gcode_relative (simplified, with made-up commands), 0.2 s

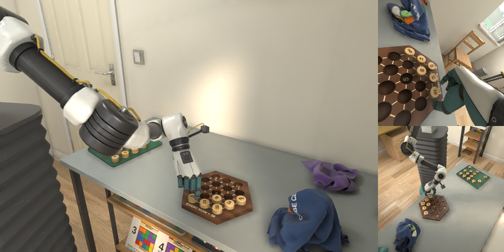R 167 -593 838, 0 0 -100, -84 -55 0, 29, tips 15 16 124, 15 77 126, 6 44 74, -10 40 66, -21 39 59. Base. Camera -492 -715 1359, 90 18 -40, 19 -98 -1

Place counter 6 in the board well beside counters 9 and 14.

G91 G1 X10.8 Y14.1 Z6.1 A0.0 B0.0 C5.9 S28.7
